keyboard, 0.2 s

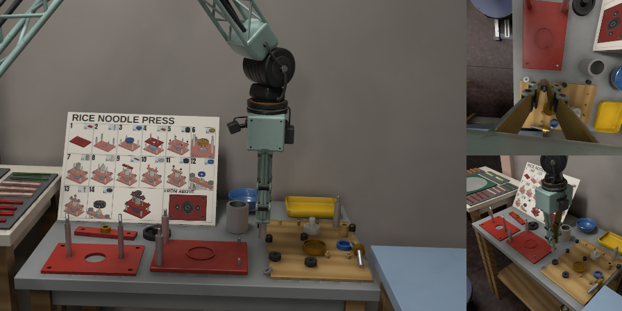R 86 523 1261, 1 100 1, 7 -1 100, 16. Camera 1406, 1 30 96, 100 -3 0

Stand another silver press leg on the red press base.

> a26 f2 s32 q2 x8
